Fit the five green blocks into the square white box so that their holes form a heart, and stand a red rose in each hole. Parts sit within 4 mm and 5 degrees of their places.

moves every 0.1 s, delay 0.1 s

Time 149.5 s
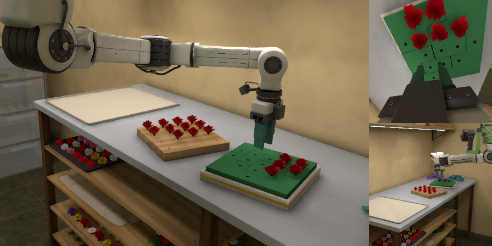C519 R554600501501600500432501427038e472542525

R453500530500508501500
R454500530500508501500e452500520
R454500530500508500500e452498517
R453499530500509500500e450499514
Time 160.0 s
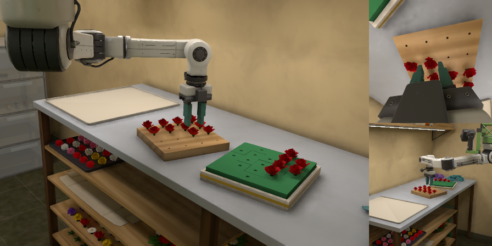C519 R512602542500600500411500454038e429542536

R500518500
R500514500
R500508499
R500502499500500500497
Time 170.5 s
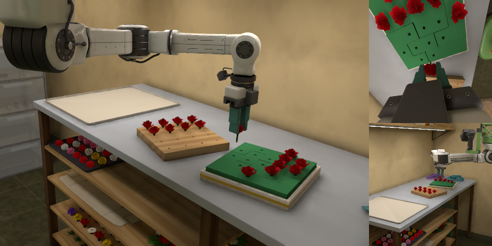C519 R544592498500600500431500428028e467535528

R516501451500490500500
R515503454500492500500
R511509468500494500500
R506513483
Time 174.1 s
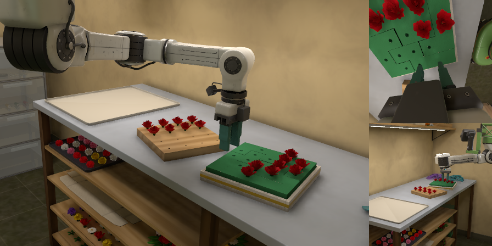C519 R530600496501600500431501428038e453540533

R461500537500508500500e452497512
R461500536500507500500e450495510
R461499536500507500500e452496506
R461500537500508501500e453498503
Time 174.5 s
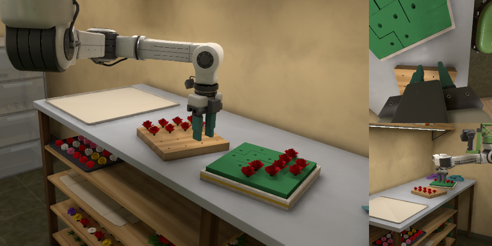C519 R513600512501600500423501436038e431539537

R461500537500508501500e453496501
R461500536500507500500e454498498
R461499536500507500500e454503495
R462499537500507500500
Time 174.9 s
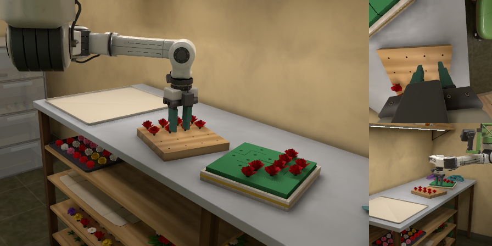C519 R496600527500600500416500445038e411539535

R463500535500507500500
R472503527500506501500
R482505517500504501500
R490504509
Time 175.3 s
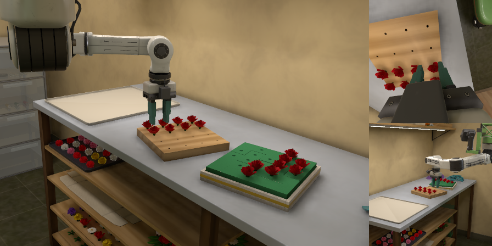C519 R482601540500600499411500454038e399540532

R495502504
R499501502
hold
R500499500
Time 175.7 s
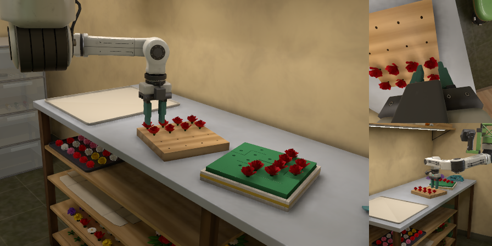C519 R479602542500600499411500454038e398540532

hold
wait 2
R500509499
R499518499500501500497
R500519500
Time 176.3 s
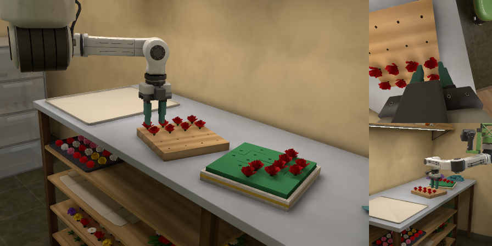C519 R479605541500600499411499454038e398542531

R500514500e500505499
R500507500
R500502500501500500497
R500500500
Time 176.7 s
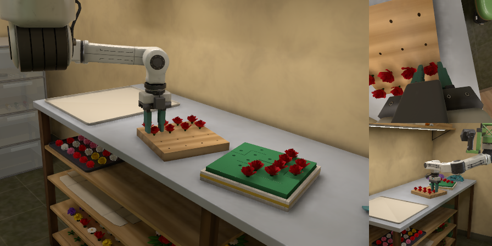C519 R479610542500600500411500455032e398544531

R500500500500500500497
hold
R500500500500500500497
hold
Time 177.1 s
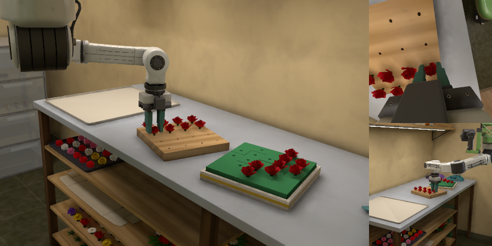C519 R479610542500600500411500455029e398544531

hold
R500493500500500500496
R500487500500500500509
R500480500
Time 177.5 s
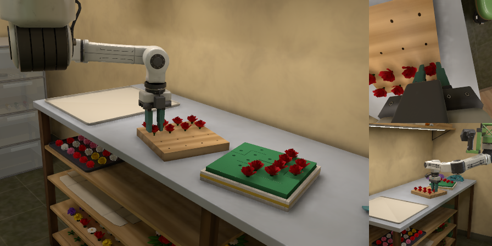C519 R479607542500600500411500455028e398542531

R501475498e499494501
R509469492500498500500e507495503
R520467485500496500500e518496506
R533476476500494500500e533496509
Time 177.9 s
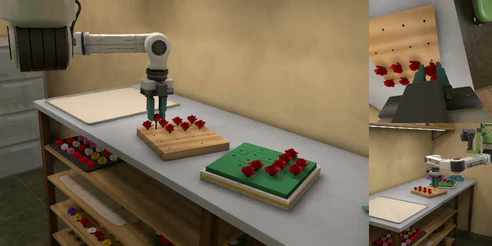C519 R484594539500600500412500452029e401540533

R542489469500493500500e544499509
R546496466500492500500e548496508
R545499466500492500500e550494505
R545500466500492500500e551495502
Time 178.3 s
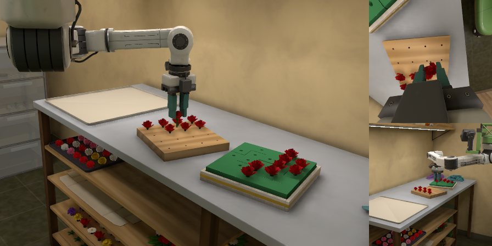C519 R503592525500600500418500442029e422538537

R546500466500492500500e553499498
R546500466500492499500e552501495
R545500466500492499500e551499492
R545500466500492500500
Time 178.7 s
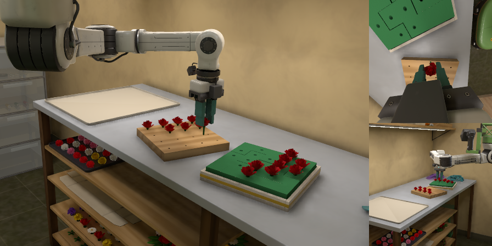C519 R523592511500600500426500433029e445537535

R546499466500492500500
R546500466500492499500
R545500466500492499500e548498479
R545501466500492499500e547496476
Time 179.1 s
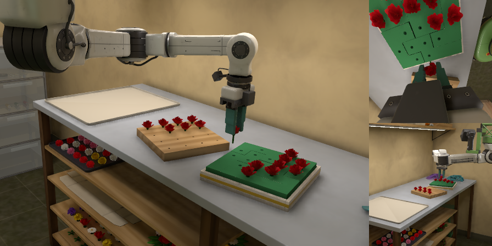C519 R543592497500600500435500424029e467537528

R543503468500493499500
R531508477500495500500
R517513488500497500500
R508512495
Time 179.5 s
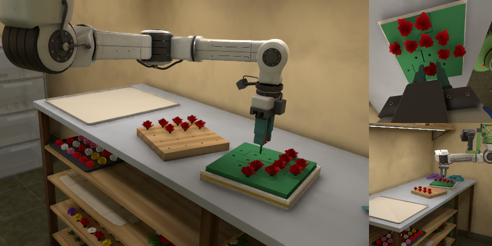C519 R557595487499600500441500419029e482539519

R504507497500499499500
hold
hold
hold
hold
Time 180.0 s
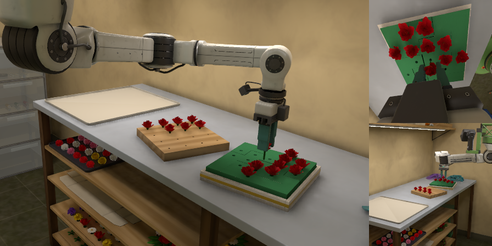C519 R559597487500600500442500419029e482540519

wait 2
R499504500
R499509500
R499512500
R499513499
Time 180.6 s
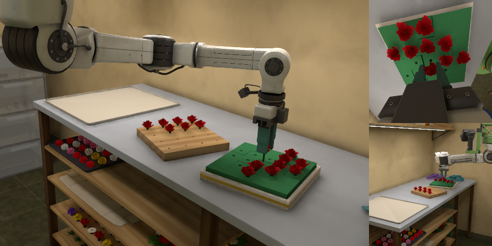C519 R558600487500600500442500419029e482542519

R500514499
R500514500
R500511500
R500508500500500500510
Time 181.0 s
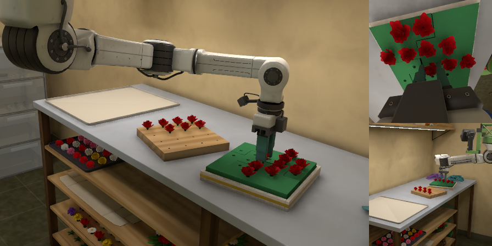C519 R558606487500600500442500419029e482545518

R500504500500500500509
hold
hold
hold
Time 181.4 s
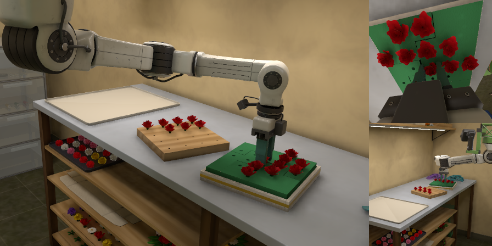C519 R558607487500600500442500419038e482546518

hold
hold
hold
R500489500e500491502
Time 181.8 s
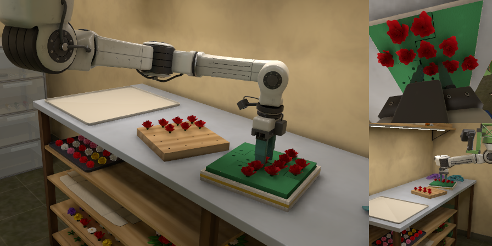C519 R558607487500600500442500419038e482546518

R497479502500501500500e499486504
R485481514500503500500e484489514
R472490528500506500500e470495522
R463495537500508500500e459498526
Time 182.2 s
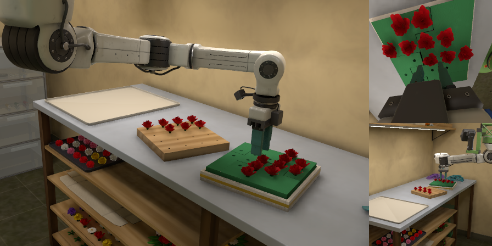C519 R552601493500600500438501422038e475541523

R460498539500508500500e454500525
R460500540500508501500e454499522
R460500539500509501500e453499519
R460500539500509500500e453498516
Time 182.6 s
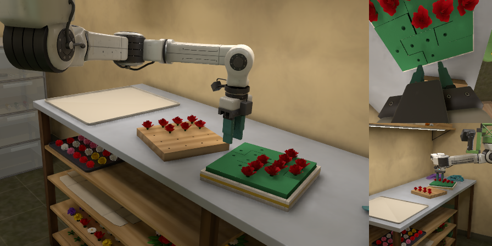C519 R534600509500600500428500430038e455541532

R459500540500508500500
R460499540500508501500
R460499540500509501500
R460500540500509500500e454496505
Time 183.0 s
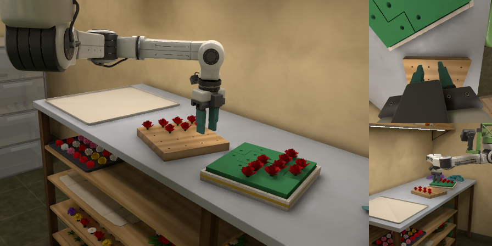C519 R516600526500600500420500440038e434541536

R460500540500508500500e455494503
R460499540500508500500
R461500538500508501500
R470503529500506501500
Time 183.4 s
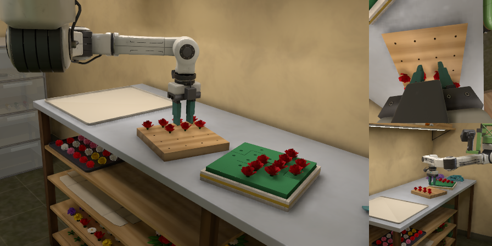C519 R498600543500600500413500450038e416539536

R481505518500504500500
R489504511500502500500
R494502506500501500500
hold
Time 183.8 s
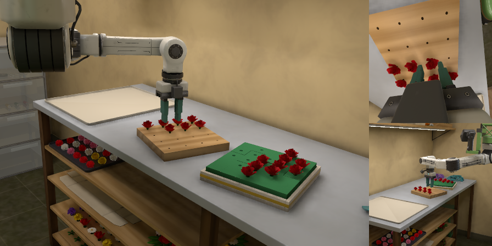C519 R492602548500600500411500454038e411540535

hold
hold
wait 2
R500509500
R500517500500500500497e501506499
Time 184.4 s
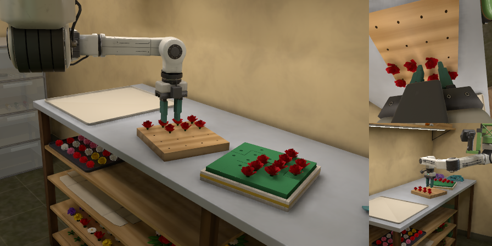C519 R492602548500600500411500454038e411541535

R500518500
R500514500
R500509500
R500502500501500500497
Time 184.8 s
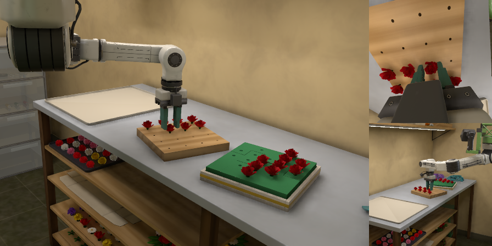C519 R492609548500600500411500454035e411544535

hold
R500499500500500500497
hold
R500500499500500500497
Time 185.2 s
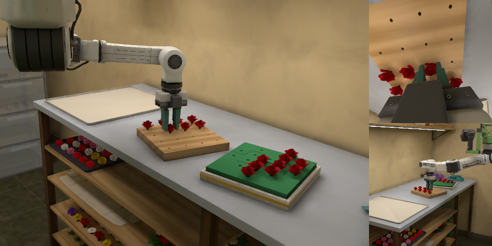C519 R492610548500600500411500454029e411544535

hold
hold
R499494500500500500496
R499487500500500500509
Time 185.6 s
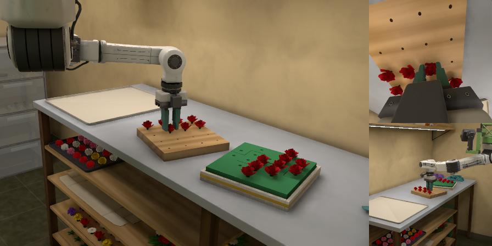C519 R492609548500600500411500454028e411544535

R500480500
R502475498
R509469493499499500500
R518467486500497500500e518494503
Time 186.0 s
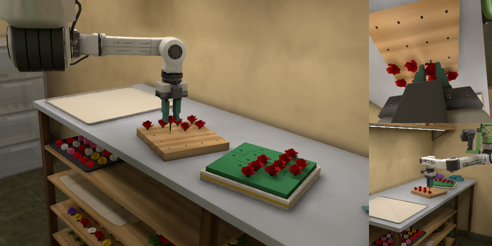C519 R494598547501600500411500454028e412539535

R529477478500494501500e529500503
R538489471500493500500e538495503
R543496468500492500500e541492502
R543498468500492500500e545497499
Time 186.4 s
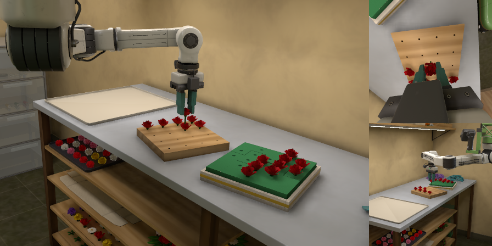C519 R509592536500600500417500445028e427537537

R542500467500492500500e546501496
R542500467500492499500e544500494
R543500468500492499500
R543500468500492500500
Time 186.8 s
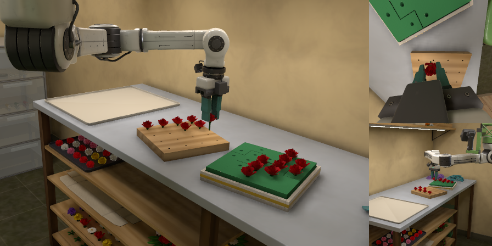C519 R528592523500600500424500435028e447537535

R542499467500492500500
R542499468500492499500e546498483
R542500468500492499500e544496481
R543500468500492500500
